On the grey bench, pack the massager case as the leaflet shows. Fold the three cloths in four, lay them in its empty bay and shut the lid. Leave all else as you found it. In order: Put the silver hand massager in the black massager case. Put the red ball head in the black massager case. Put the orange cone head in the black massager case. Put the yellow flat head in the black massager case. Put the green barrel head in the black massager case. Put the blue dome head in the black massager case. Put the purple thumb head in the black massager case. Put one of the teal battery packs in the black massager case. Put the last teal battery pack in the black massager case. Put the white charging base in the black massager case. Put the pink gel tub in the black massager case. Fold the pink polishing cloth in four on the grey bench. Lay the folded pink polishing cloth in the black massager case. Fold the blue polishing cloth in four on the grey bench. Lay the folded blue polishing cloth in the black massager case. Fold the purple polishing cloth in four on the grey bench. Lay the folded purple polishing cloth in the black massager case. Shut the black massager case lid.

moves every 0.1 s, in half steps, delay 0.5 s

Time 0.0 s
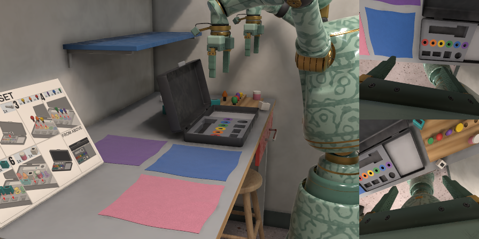C516 R578545675500600500546500589110e621496732 L533551577500600501546499589110e580485522

hold
B501502505
B502508518
R500500498 L500500498 B503517534
B505524548
B506529560
B506532566
R502498500 B506532566
B506529561
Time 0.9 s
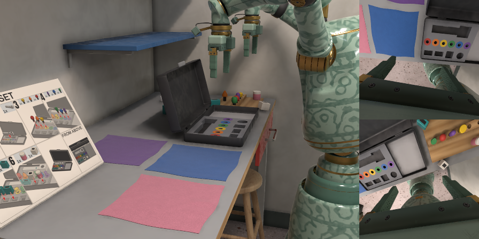C516 R573545668500600499541500591110e613496727 L533550568500600500541500591110e582485515

B505525552
B504520540
B503512524
hold
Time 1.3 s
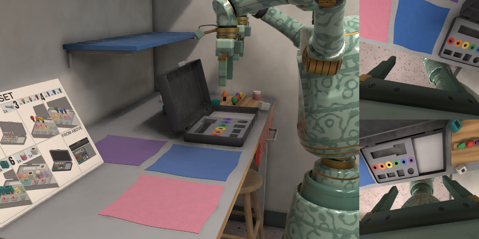C516 R556545638501600500523500597110e584496705 L536551532500600501523499597110e595485490

hold
hold
hold
hold
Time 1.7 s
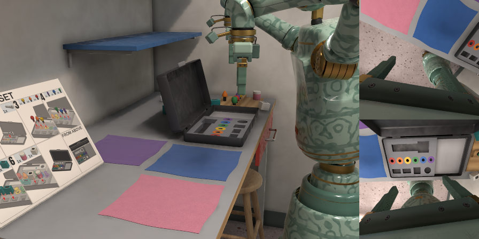C516 R548545617501600500510499599110e568496688 L542551510500600501510499599110e606485476

hold
hold
R507504527500516500500
R514510552500530500495
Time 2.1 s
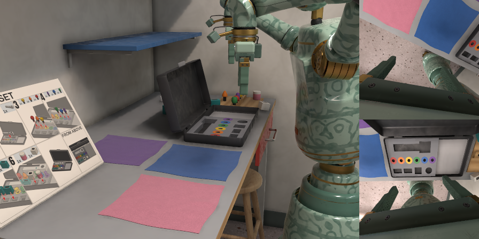C516 R548545618500600500511500599110e568496688 L542551510500600501510499599110e606485476

R519512564500534500500
R517512564500536500496
R514512560500536500500
R514512558500534500497
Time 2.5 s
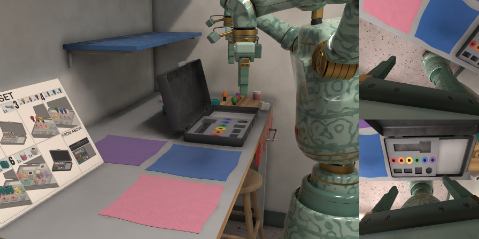C516 R549546620500600500515500599110e569497690 L542551510500600501510499599110e606485476

R516512560502536500500
R516512562502536500500
R514512560500536500500
R514512558500534500495
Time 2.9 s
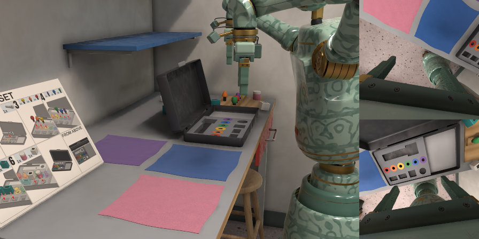C516 R552549634500600499541501591103e576500703 L542551510500600501510499599110e606485476

R514512558502536500500
R512510559502536500500
R512512559500534500500
R512512559500536500496
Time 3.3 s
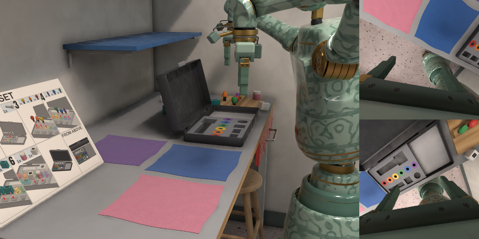C516 R555551647500600499564501577100e585505713 L542551510500600501510499599110e606485476

R511512557498536500500
R511512555498534498500
R511512555498534498500
R509512555498536500496
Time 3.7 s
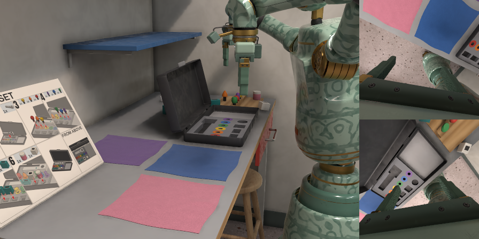C516 R558554660500600500582500557095e595510722 L542551510500600501510499599110e606485476

R509514555498536500500
R509512555498536500500
R507512556500534500500
R507512554500534498496
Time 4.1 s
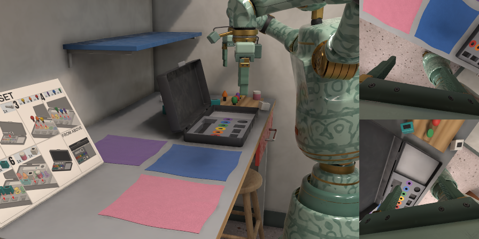C516 R560557673500600497595501532091e606517728 L542551510500600501510499599110e606485476

R507514554498536500500
R507514554498536500500
R507512554498534500500
R506512552498534500496
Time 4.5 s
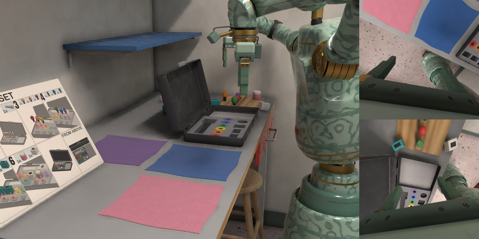C516 R562560685499600496600502506087e616523732 L542551510500600501510499599110e606485476

R505514554498536500500
R504514552498534500500
R504512552498534500500
R504512548498532498500
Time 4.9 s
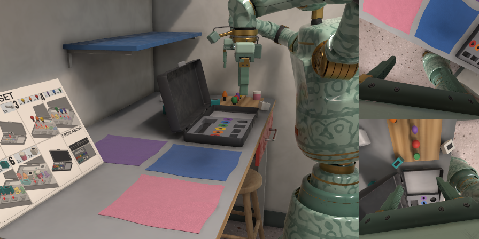C516 R563563697498600494598501479083e625529734 L542551510500600501510499599110e606485476

R502508530500520498500
R502502510502508500497
R502498500500502502497
hold
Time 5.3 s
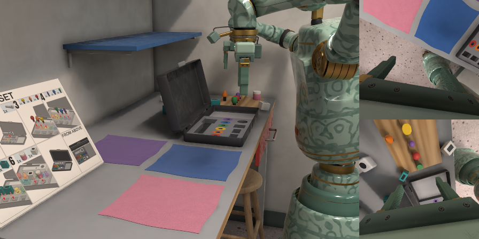C516 R564566709495600493588501453079e632534734 L542551510500600501510499599110e606485476

R500498500500498500500
hold
hold
hold
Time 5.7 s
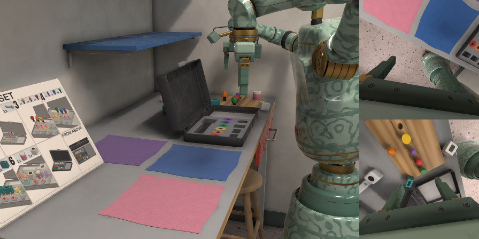C516 R564567713495600492583500445076e634535734 L542551510500600501510499599110e606485476

hold
R481504518498514502500
R463510538497530505500
R456514547495534507500
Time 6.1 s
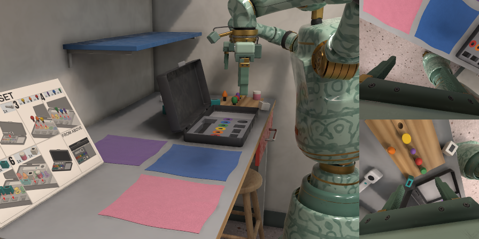C516 R564567713495600492584500445076e633535734 L542551510500600501510499599110e606485476

R456516545495534507500
R455518542495534507500
R453520542496534509500
R453522540496534509500
R452524536495534507500
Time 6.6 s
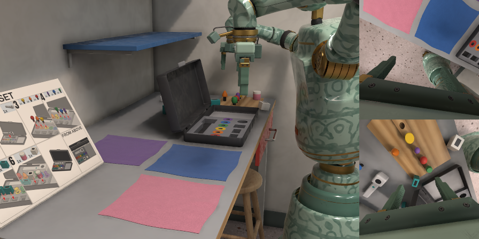C516 R557569719491599491573500432076e631534734 L542551510500600501510499599110e606485476

R451524530495534507500
R449524529498534509500
R448528527498536509500e471488498
R448530525500536508500e469488498
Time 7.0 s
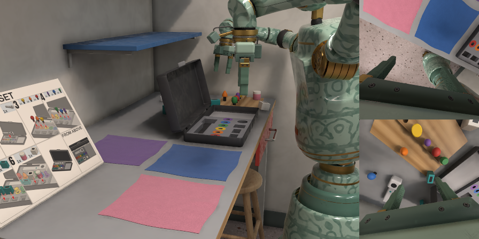C516 R547574728484598490554500416076e627533734 L542551510500600501510499599110e606485476

R447532523502534508500e467492496
R445538523500534508500e460498494
R445540523500534510500e460498494
R447542523502534510500e455500491
